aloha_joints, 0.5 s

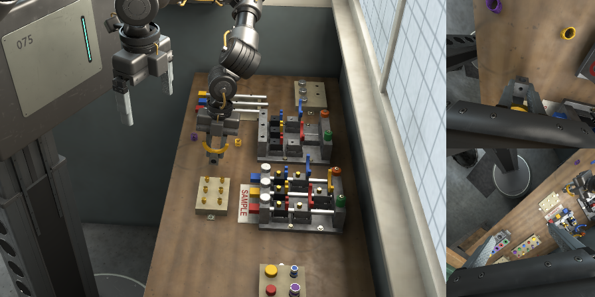R joints 134 -5 -96 119 -57 33 -138, 312 43 406, 0 0 -100, 0 100 0, 110. L joints 57 68 -98 133 -59 -29 81, 267 340 55, -1 -16 -99, 89 44 -8, 25. Torso joints 874. Base. Camera 875 -576 964, -42 65 -63, 84 54 0
[0.992, 1.193, -1.702, 2.324, -1.037, -0.508, 1.409, 0.23, 2.345, -0.091, -1.673, 2.080, -0.994, 0.568, -2.412, 1.00, 0.874, 0.000, 0.000, 0.000]

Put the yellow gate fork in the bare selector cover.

[1.242, 1.322, -1.585, 2.356, -1.290, -0.254, 1.840, 0.00, 2.345, -0.093, -1.673, 2.077, -0.994, 0.569, -2.412, 1.00, 0.874, 0.000, 0.000, 0.000]
